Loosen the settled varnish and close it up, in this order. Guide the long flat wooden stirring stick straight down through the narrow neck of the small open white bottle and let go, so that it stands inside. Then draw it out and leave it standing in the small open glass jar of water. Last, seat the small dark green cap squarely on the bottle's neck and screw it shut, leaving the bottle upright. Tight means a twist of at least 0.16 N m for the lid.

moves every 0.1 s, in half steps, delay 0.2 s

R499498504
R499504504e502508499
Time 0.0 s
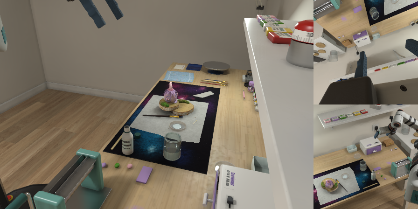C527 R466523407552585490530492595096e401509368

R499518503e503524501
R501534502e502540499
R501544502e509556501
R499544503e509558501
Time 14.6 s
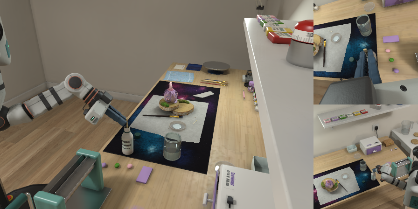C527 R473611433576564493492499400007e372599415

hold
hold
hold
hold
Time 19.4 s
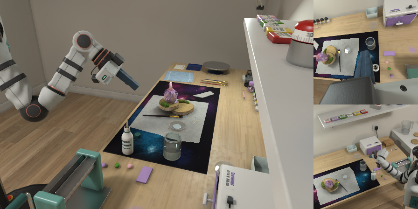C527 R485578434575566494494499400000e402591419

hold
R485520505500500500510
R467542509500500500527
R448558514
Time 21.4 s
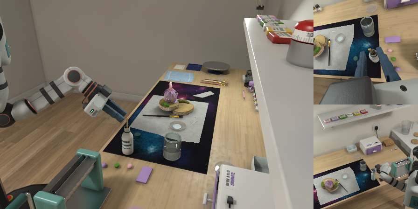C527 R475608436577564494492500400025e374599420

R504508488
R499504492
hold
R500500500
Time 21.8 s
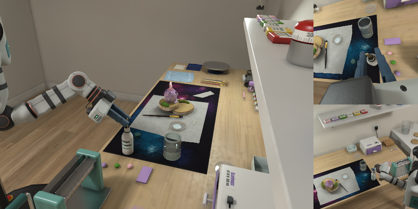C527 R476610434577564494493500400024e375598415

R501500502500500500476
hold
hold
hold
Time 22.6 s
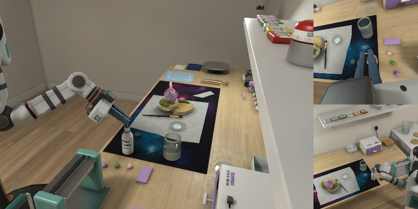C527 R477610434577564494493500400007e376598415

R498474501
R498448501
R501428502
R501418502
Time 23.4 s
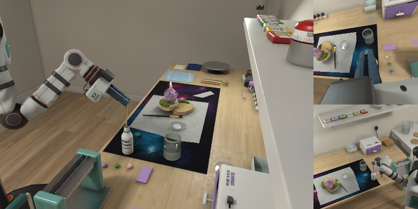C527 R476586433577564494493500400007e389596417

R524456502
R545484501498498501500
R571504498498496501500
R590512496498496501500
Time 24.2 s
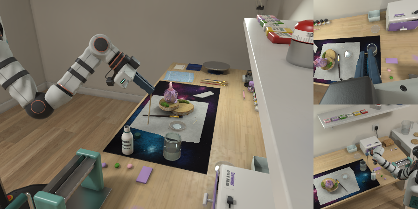C527 R506581432575566498498499400007e411585417

R572512487
R548508492501498497500
R522502496
R506498500
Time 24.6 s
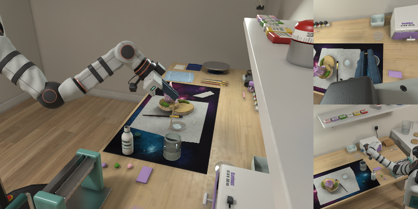C527 R520583429575567501501500400007e419577419

hold
hold
hold
hold
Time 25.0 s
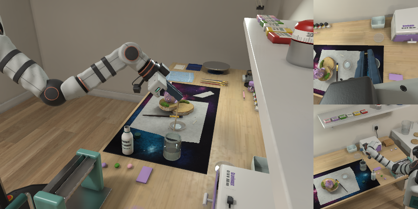C527 R521583429575566501501500400007e420577420

hold
R494498500
hold
hold
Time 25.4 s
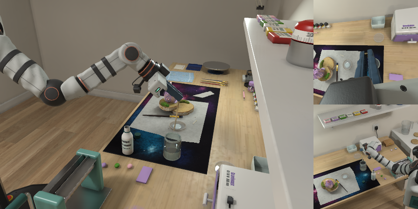C527 R521583429575566501501500400007e420577420

hold
R504522501499500504500
R513550500499500509500
R515570501500500511500
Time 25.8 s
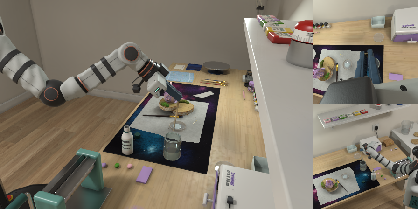C527 R521585429574567501502500400007e420577420

R513578502500500513500
R511580500500500513500
R509574501500500511500
R505554502499500509500
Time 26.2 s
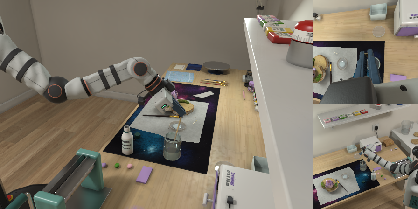C527 R525602429567574502502500400007e422575424

R503530501
R498512501499502503500
R496504501
hold
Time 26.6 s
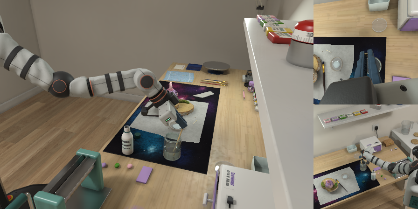C527 R527611429564577501502500400007e424572427

R498498501
hold
hold
hold
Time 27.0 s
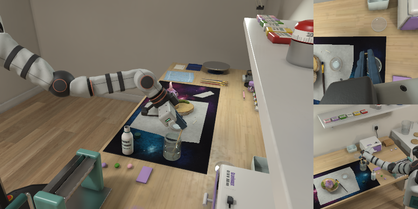C527 R527611429564577501501500400007e424572427

hold
R498498501500500500519
hold
R496498501
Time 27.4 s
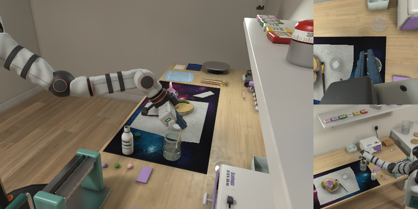C527 R527611429564577501501500400020e424572427

hold
hold
hold
hold
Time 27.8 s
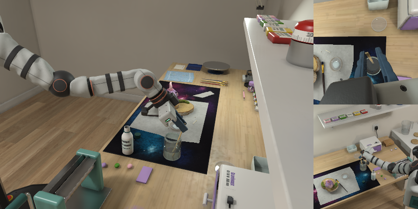C527 R526611429563577501501500400026e424572427

R485478505500500500505
R474462509500498500508
R467466514499494503500
R464478519496488506500
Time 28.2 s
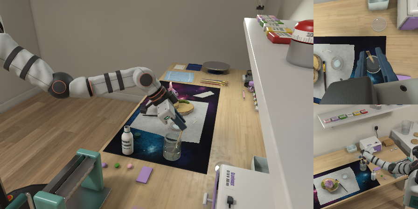C527 R524607430564577501502500400026e422575426

R464494525491480510500
R463506532488474515500
R459512534489470517500
R458514532489468517500
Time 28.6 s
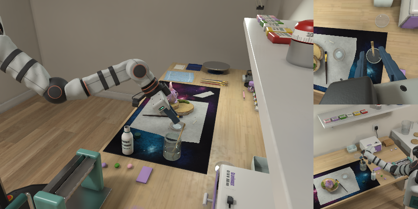C527 R515605436556583505518493402034e420577426

R457518530488468515503
R459520529488470515500
R461520527489470517500
R462520524489468517500
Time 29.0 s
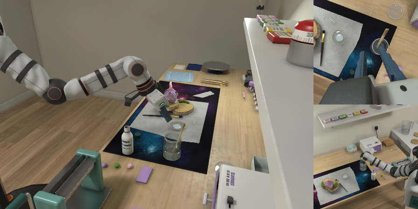C527 R507610442545589509542488410037e418579427

R460520525489468517500
R460520525489470517500
R460520525489470517500
R458518525489468517500
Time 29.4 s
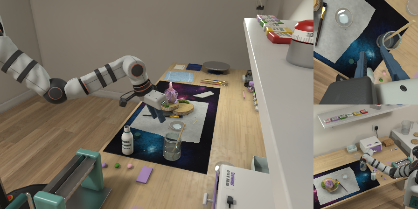C527 R500614447532594510561488422037e417580431

R455516524488468515500
R455516522488470515503
R455518522491470516500
R457516522491468516500
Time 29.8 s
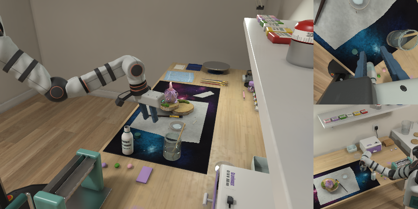C527 R490618452519598508579490440039e415581435

R457516522489468517500
R459518521488470515500
R464524517491474512500
R470528512495480510500
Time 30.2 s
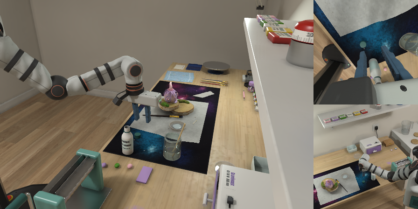C527 R482622457506600503592496461040e414581440

R481536507496488508500
R491538503
R496524501
R498508501
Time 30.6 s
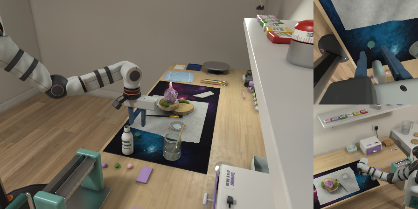C527 R477630458500600500596500471040e412582442

hold
hold
hold
R500516500
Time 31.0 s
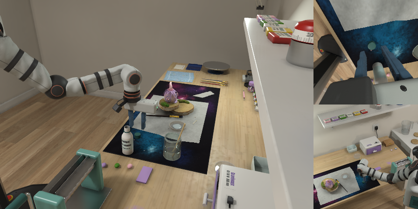C527 R477631458500600500596500471040e412582442

R502532499500500500496
R504536499
R504534499499500498493
R502526499
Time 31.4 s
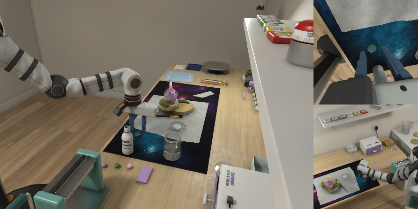C527 R478637458499600500596501471038e413581443

R500518500
R501510502
R500504500
hold
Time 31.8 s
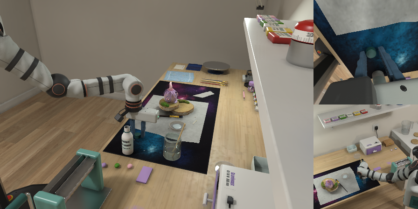C527 R479642458500600500596500471033e413580443

hold
hold
R498498501500500500467
hold
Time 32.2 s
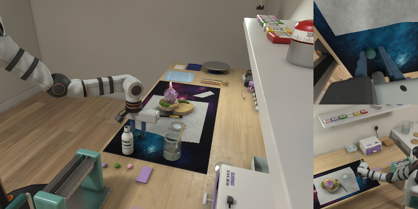C527 R479642458500600500596500471033e413580443

hold
hold
hold
hold
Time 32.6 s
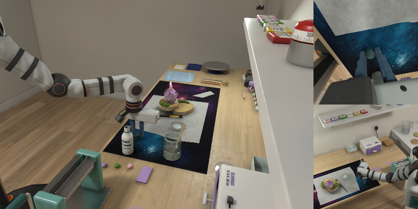C527 R479642458500600500596500471025e413580443

hold
hold
R498496501
R498484501e500486500
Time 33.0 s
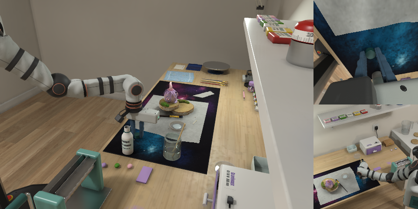C527 R479642458500600500596500471024e413580443

R498470501e500468500
R498456501e500460500
R496446501e499462498
R496450501e499462498
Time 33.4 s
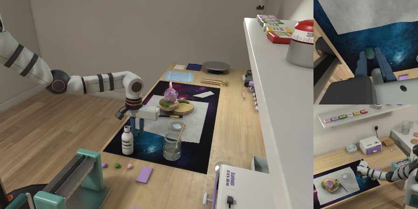C527 R479635458500600500596500471024e413575443

R497460499e502460499
R498462501e502460499
R498462501e500460500
R496460501e500460500
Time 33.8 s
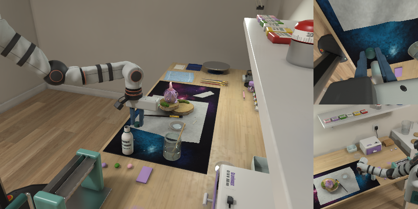C527 R479626458500600500596500471024e413567443

R498460501e500460500
R498462501e500460500
R498464501e500460500
R498470501e500460500
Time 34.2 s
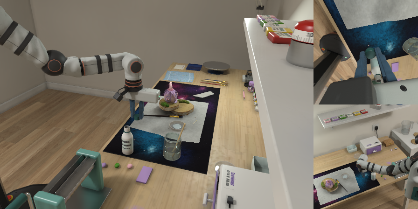C527 R479618458500600500596500471024e413558443

R496484501e500474500
hold
hold
hold
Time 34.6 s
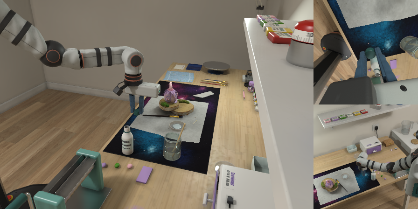C527 R479614458500600500596500471024e413552443

hold
R496490489500492500500
R493480473500482500500
R489476455500474500500
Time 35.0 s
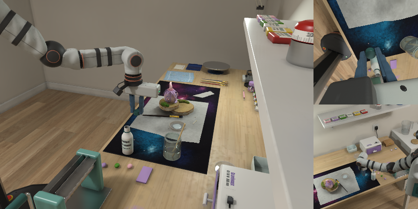C527 R479613456500600500597500475024e413553442

R486474441500470500500
R483478428501468502500
R483484421501470502500
R482494419500472500500
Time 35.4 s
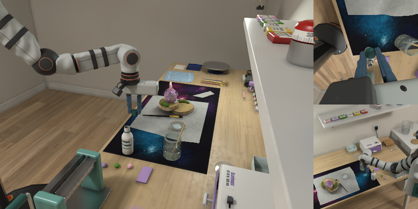C527 R477609445501600500600499495024e410558432

R484504425500470500500
R490504455499440503500
R495500487499408503500
R498498501500396500500
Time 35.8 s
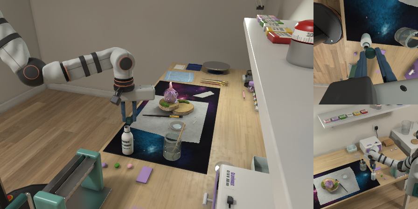C527 R474609430500600500596500527024e407560419

R497500503500394500500
R498500501500394500500
R498500501501400502500
R498506501501438502500
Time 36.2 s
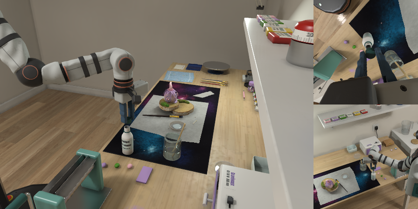C527 R474609430500600500538500593024e407560418

R498512501
R498514501500498500500
R498512501
R498508501
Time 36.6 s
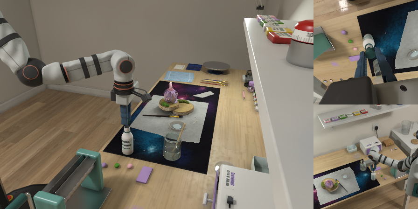C527 R474611430499600500521500598024e407560419

hold
hold
hold
hold
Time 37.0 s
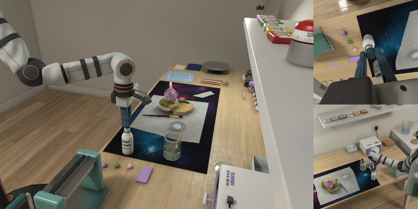C527 R474612430499600500521500598024e407560419

hold
hold
hold
hold
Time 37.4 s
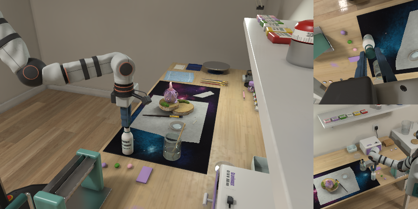C527 R474612430499600500521500598024e407560419

R497500499
R499502496
R501504496
hold
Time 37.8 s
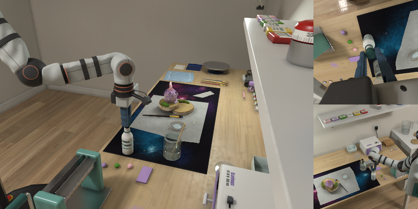C527 R474613429499600500521500598024e407560419

R498502501
hold
R498502501
R498504501
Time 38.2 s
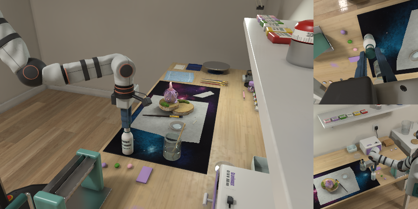C527 R474614429499600500521500598024e407560419

R499506503
R499506503
R498508501
R496510501
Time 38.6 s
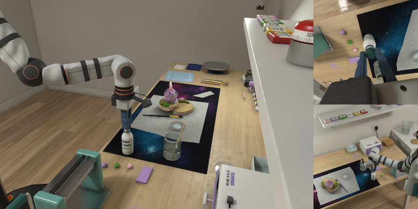C527 R474615429499600500521500598024e407560420

R496506501
R498502501
hold
hold
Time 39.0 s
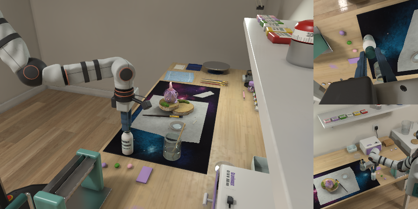C527 R474616429500600500521500598024e407560420

hold
hold
hold
hold
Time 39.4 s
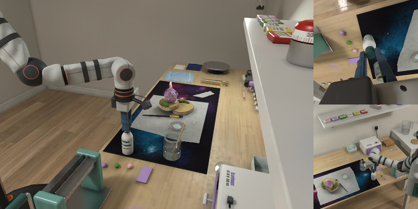C527 R474616429500600500521500598024e407560420

R498506501
R498512501
R496514501500504500500
R496516501500512500500
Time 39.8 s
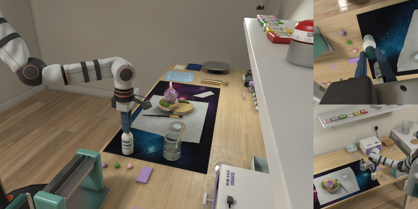C527 R474616429500600500521500598024e407560420

R497516503500524500500
R495516504500536500500
R495516504498550501500
R494516506499562503500
